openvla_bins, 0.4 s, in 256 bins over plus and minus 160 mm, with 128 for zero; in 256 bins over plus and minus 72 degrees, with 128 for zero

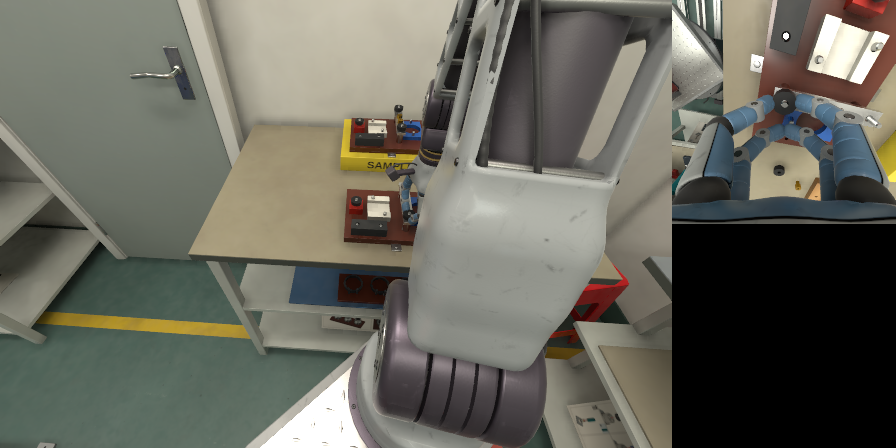R 186 -27 659, 0 67 74, -20 -73 65, 20, tips 18 -17 146, 18 19 147, -18 6 142, -18 -5 142. Base. Camera 543, 0 -67 -74

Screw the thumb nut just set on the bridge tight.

123 137 120 128 189 195 10 128 126 129 128 132 130 128 131 130 128 126 130 128 128 128
